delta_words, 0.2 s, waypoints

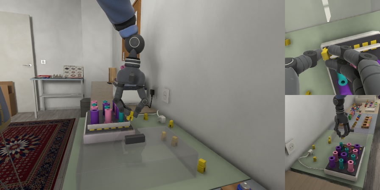R -53 180 583, -8 100 -4, -100 -8 -3, 6, tips 0 -31 176, 15 -1 169, -15 -5 166. Base. Camera 301, 1 18 98, 100 -4 0

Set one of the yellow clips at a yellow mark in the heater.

R left 8 near 1 tipaway 2 ccw 9 tipleft 1 close 6t500509497i500491494m500499500 B500500500
